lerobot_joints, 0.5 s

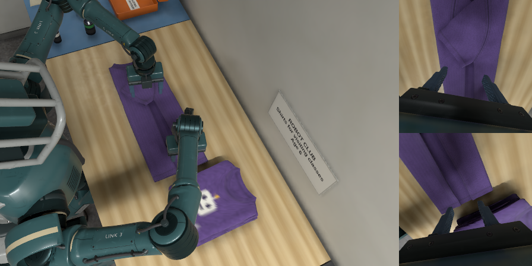R joints 118 20 -114 96 -63 74 -13, 451 -54 89, 0 3 -100, 98 -19 -1, 56. L joints 120 51 -114 113 -73 81 -42, 414 210 90, 1 -4 -100, 99 -16 1, 81. Torso joints 257. Base. Camera 237 -464 1134, 25 40 -88, 93 -36 10
{"right_j1.pos": 118.3, "right_j2.pos": 20.4, "right_j3.pos": -114.5, "right_j4.pos": 95.5, "right_j5.pos": -63.4, "right_j6.pos": 73.6, "right_j7.pos": -13.3, "right_grip.pos": 51, "left_j1.pos": 119.5, "left_j2.pos": 51.1, "left_j3.pos": -113.6, "left_j4.pos": 113.4, "left_j5.pos": -72.6, "left_j6.pos": 81.2, "left_j7.pos": -42.1, "left_grip.pos": 74, "t1.pos": 256.9, "forward.pos": 0.0, "left.pos": 0.0, "turn_left.pos": 0.0}

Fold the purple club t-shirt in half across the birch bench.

{"right_j1.pos": 124.6, "right_j2.pos": 23.3, "right_j3.pos": -117.2, "right_j4.pos": 110.3, "right_j5.pos": -66.1, "right_j6.pos": 65.4, "right_j7.pos": 18.4, "right_grip.pos": 44, "left_j1.pos": 112.7, "left_j2.pos": 39.1, "left_j3.pos": -108.7, "left_j4.pos": 95.3, "left_j5.pos": -67.5, "left_j6.pos": 84.0, "left_j7.pos": -67.5, "left_grip.pos": 61, "t1.pos": 256.9, "forward.pos": 0.0, "left.pos": 0.1, "turn_left.pos": 0.0}
